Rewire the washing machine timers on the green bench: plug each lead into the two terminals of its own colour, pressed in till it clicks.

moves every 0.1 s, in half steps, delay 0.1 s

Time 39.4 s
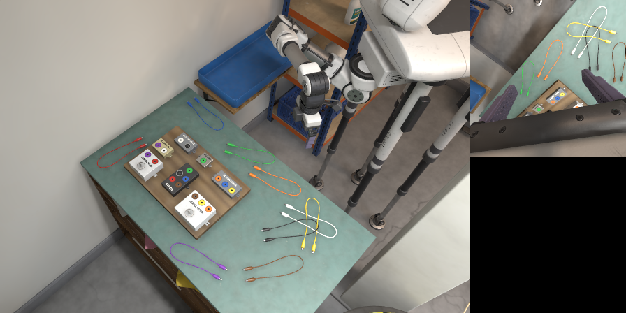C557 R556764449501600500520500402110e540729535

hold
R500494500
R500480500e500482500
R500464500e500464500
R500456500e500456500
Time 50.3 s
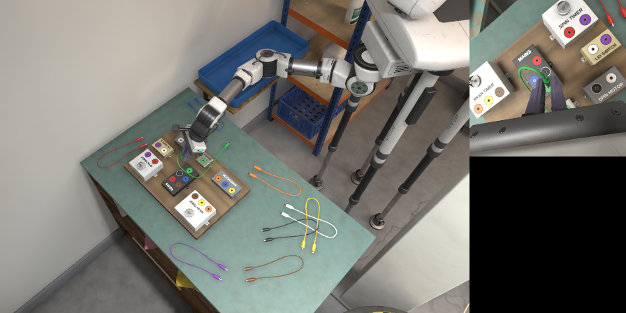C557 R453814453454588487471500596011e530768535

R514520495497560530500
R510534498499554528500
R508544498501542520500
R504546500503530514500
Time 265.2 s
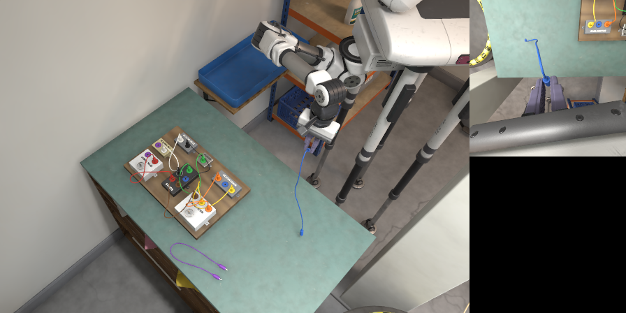C557 R558750421493599489416500555011e526715509

R528550461486512509500e495522464
R507574478484512511500e483540487
R484590495481512513500e472562507
R450592510479512517500e470562541
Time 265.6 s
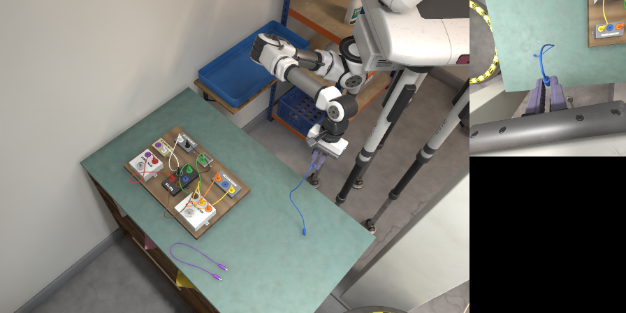C557 R562763414484597480422500562011e524721501

R421584523479510517500
R395568536481510517500
R378556543481510517500
R370550543483510519500
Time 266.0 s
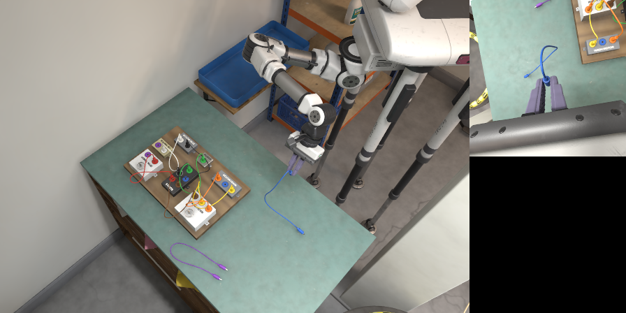C557 R543780420470590467427500569011e518733515

R368548544483508519500
R368548546483508519500
R370550545483510519500
R380558539485510517500
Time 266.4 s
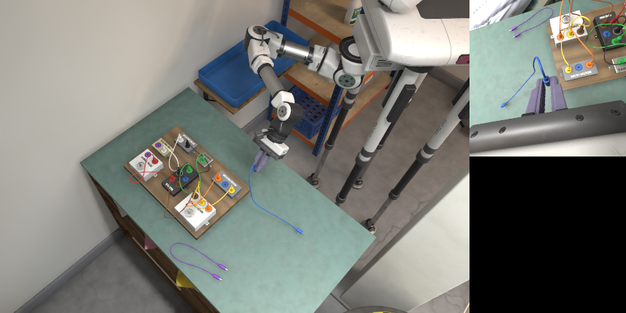C557 R514791430456580459432500573011e519744540

R395568534487508515500
R421586525491506512500
R447600516492504508500
R472600507496502504500e508566508
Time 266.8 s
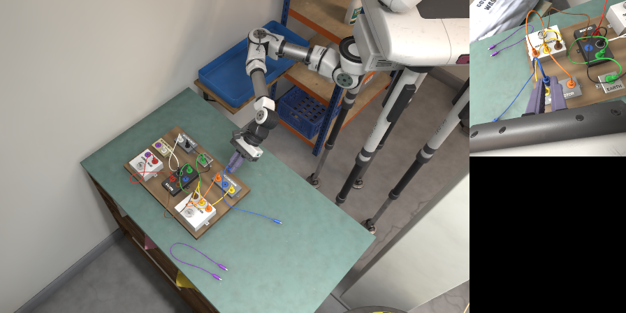C557 R494808437446571454436500576011e523759553

R490590502e506552498
R500564500e504538496
R502538500e502522494
R502516500e502510498
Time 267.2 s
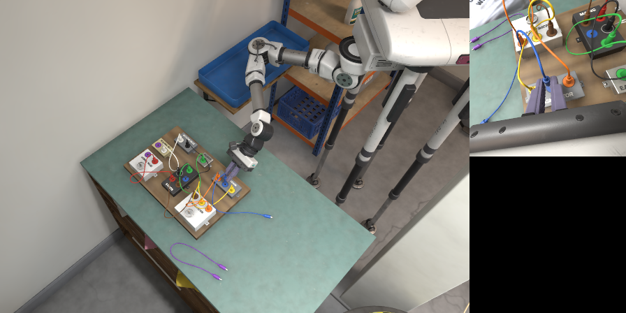C557 R492825437445570454436500577011e525771554

hold
hold
hold
R498500500
R498504502
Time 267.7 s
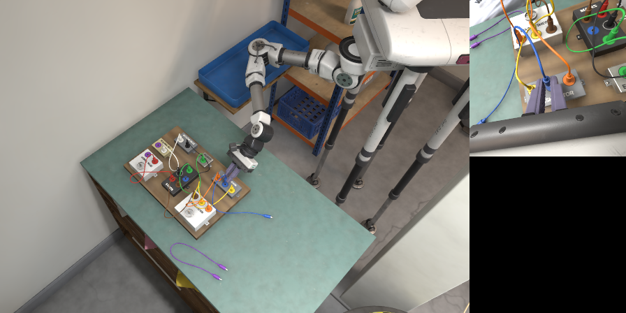C557 R492826437445570454436500577011e525772554

R498506502
R498510502
R498512500
R500512500
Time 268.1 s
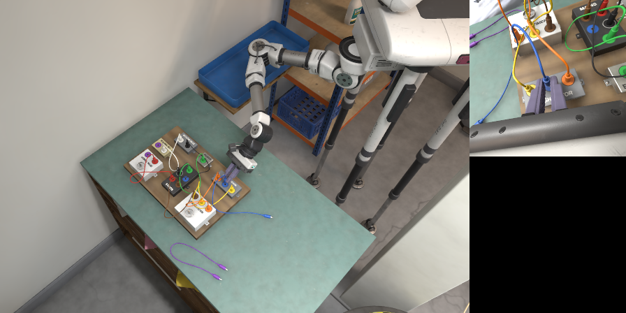C557 R492828438445570454436500577011e525773554

R502512500
R500512500
R500510500
R500514500
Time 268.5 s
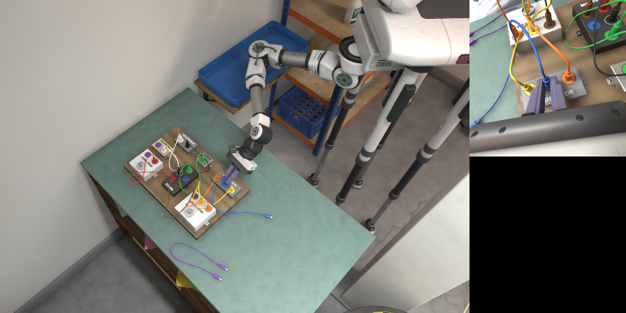C557 R492830438445570454436500577011e525775554

R500518500
R500520500502502498500
R500522500
R500526500
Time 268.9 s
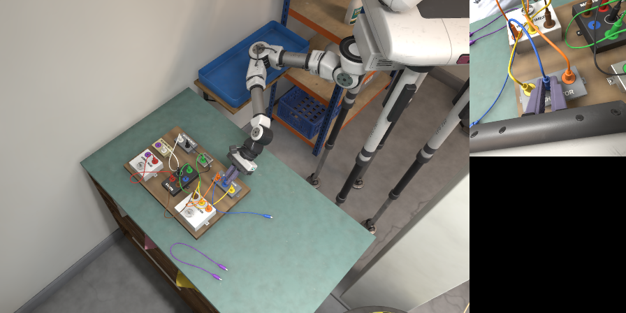C557 R492831438444569454436500577011e526777554

R500526500
R500528502
R500532502e498502496
R500532502
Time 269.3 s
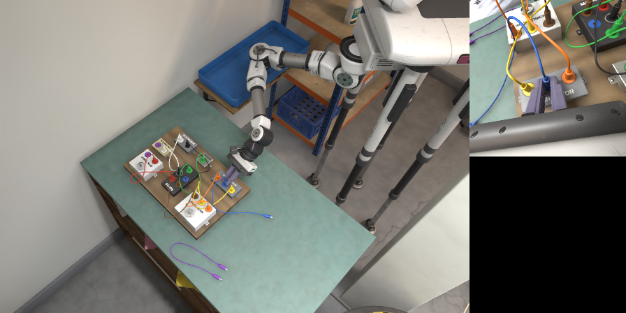C557 R492832437443568453436500577011e526778554

hold
hold
R498502500500500500500
hold
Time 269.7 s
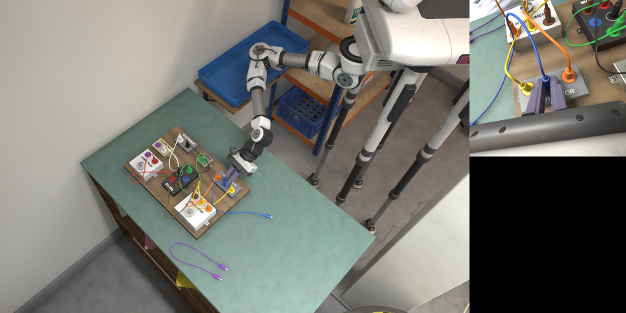C557 R492833437443568453436500577011e526778554

hold
hold
R500500500
hold
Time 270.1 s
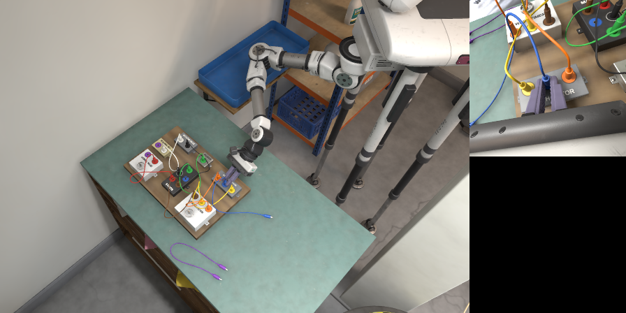C557 R492833437443568453436500577011e526778554

hold
hold
hold
R500500500500500500510
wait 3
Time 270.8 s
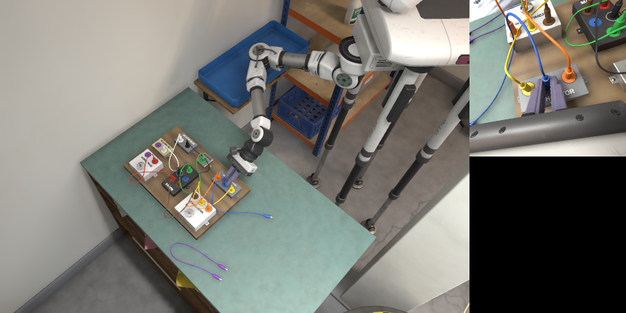C557 R492833437443568453436500577013e526778554

hold
hold
R502504502
R508508508502500496500
R517500515506500492500
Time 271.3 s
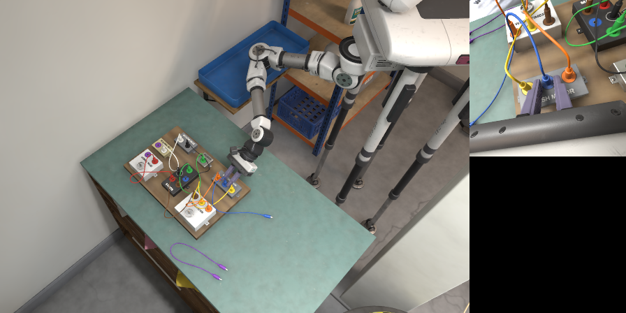C557 R492833438443568453436500577021e526778554

R521474519510500490500
R521436519513500485500
R519404517519500477500
R516392511527502467500e477380469
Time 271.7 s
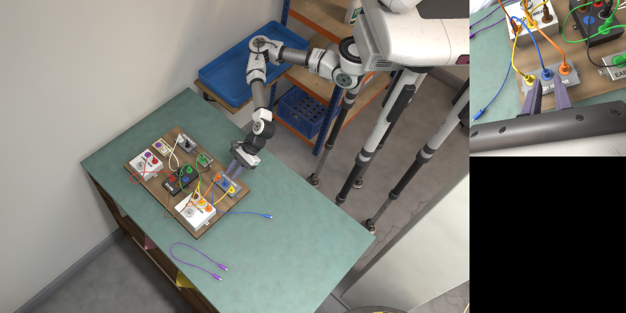C557 R496824442450577459436500577021e525770556

R516394499532508461500e476382445
R521406485532516457507
R531430475530526453500
R540456462528536451500
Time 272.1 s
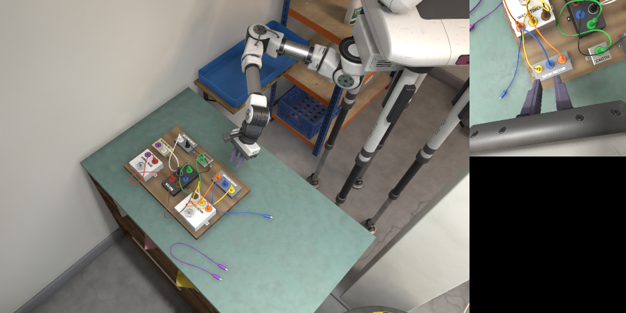C557 R500802441473595481443500582021e520747545

R550480450526544451500
R562494439522550451500
R571500431516550451500
R577504427510546454500
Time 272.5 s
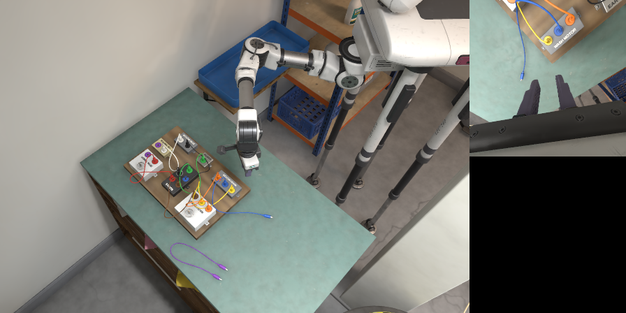C557 R512798429508600502475500597028e516743521

R579512423504540460500
R575528425501532468500
R561552437499520478500
R542580454499512486500
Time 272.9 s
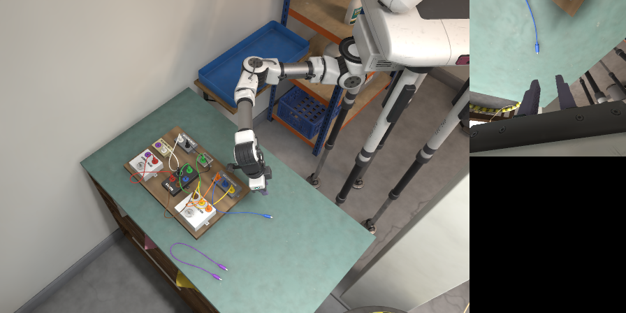C557 R529803413535594499502500600028e516750505

R523606475
R510618490
R502610496e506562498
R500590500
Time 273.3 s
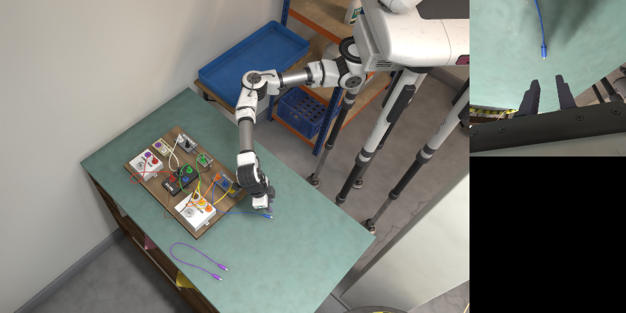C557 R533822408539592498506500600028e517762499

R500562500
R500536500
R500514500500502500500
hold
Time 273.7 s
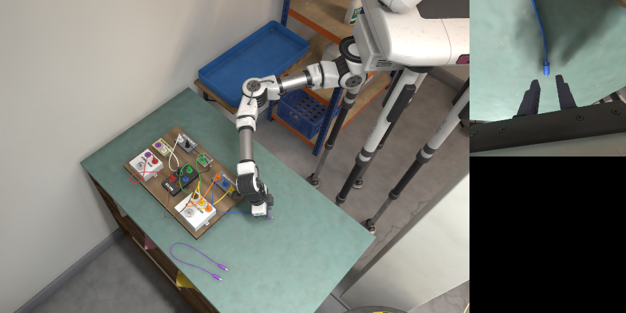C557 R534837408539592498506500600028e518771499

hold
hold
R500500500
hold
R500498500
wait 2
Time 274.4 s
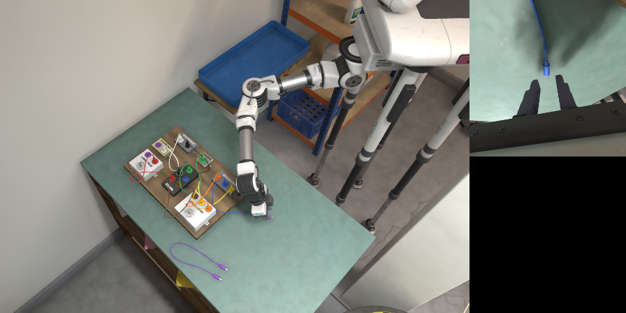C557 R534837408539592498506500600028e518771499

hold
R500502500500500496500
R498504500498500488500
R498506500497500482500
R498508502499500482500
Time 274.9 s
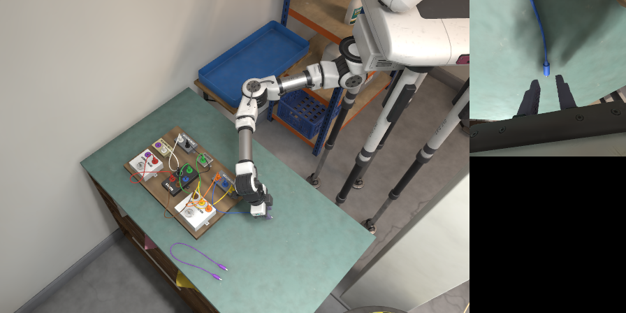C557 R534837408543590497506500600028e518772499

R498508502499500482500
R498506500499502480500
R498506500499502480500
R498508502499500482500
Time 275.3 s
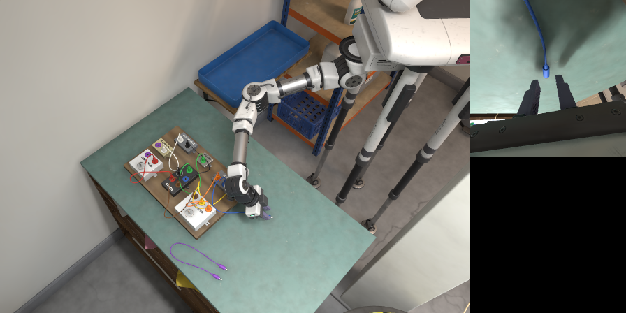C557 R533839408555583496507500600028e519777498

R498508502499500482500
R498506500497502480500
R498506500497502482500
R498508500500500488500
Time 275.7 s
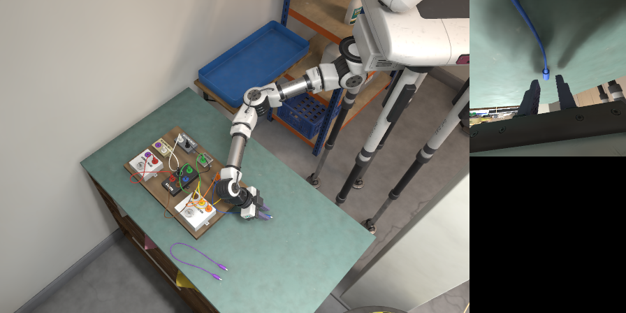C557 R533841409567574495508500600028e521782497

R500510500
R500512500
R500512502
R500512500
